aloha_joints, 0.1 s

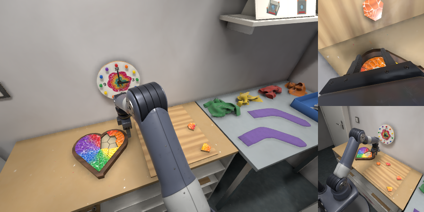R joints -11 53 64 0 64 102, 609 107 70, -1 0 -100, -100 2 1, 59. Torso joints 472. Base. Camera 22 125 709, 73 -26 -63, -34 -94 0
[-0.191, 0.923, 1.112, 0.002, 1.113, 1.779, 0.53, 0.472, 0.000, 0.000, 0.000]

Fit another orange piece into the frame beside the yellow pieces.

[-0.098, 0.832, 1.288, -0.001, 1.029, 1.582, 0.53, 0.472, 0.000, 0.000, 0.000]
